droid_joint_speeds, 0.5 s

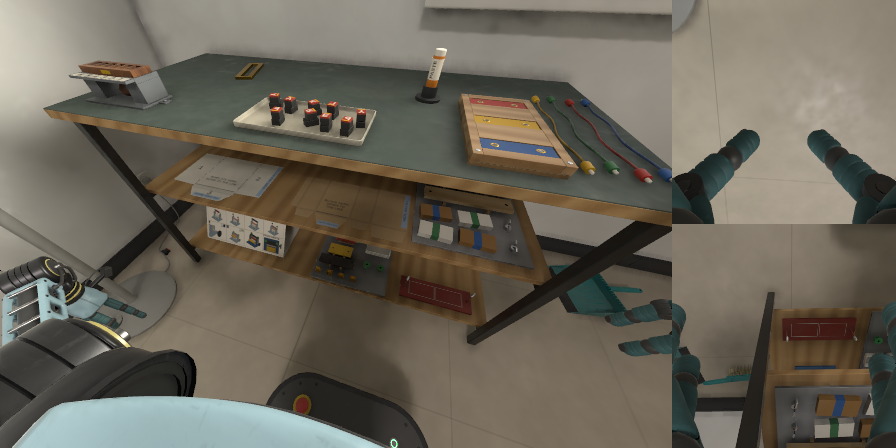R joints 33 111 -17 126 115 -93 -62, 324 -376 703, 0 0 -100, 0 100 0, 112, tips 19 -66 131, 19 66 131, -19 66 131, -19 -66 131. L joints -18 37 61 69 -147 93 -145, 156 691 372, -1 0 -100, 10 -100 0, 112, tips 19 92 115, 19 -92 115, -19 -24 131, -19 24 131. Torso joints 315. Base. Head 17 48. Camera 126 24 1013, 64 20 -74, 30 -95 0

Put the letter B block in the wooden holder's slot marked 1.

[0.00, 0.00, 0.00, 0.00, 0.00, 0.00, 0.00, 0.00, 0.000, 0.000, 0.000, 0.000, 0.000, 0.000, 0.000, 0.000, 0.000, 0.000, 0.000, 0.000, 0.00, 0.00, 0.00, 0.00, 0.00, 0.00, 0.00, 0.00, 0.000, 0.000, 0.000, 0.000, 0.000, 0.000, 0.000, 0.000, 0.000, 0.000, 0.000, 0.000, -0.011, 0.000, 0.000, 0.000, 0.00, 0.00]
